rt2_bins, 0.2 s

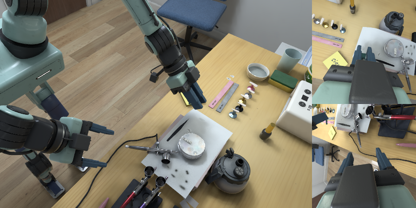R 457 -13 118, 35 58 -74, 42 -80 -43, 70. L 565 282 109, 69 8 -72, 12 -99 0, 18. Camera 709 -184 645, -35 54 -77, 80 60 6

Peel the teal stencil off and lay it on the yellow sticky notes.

0 128 128 128 128 128 128 66 114 155 113 128 128 132 212
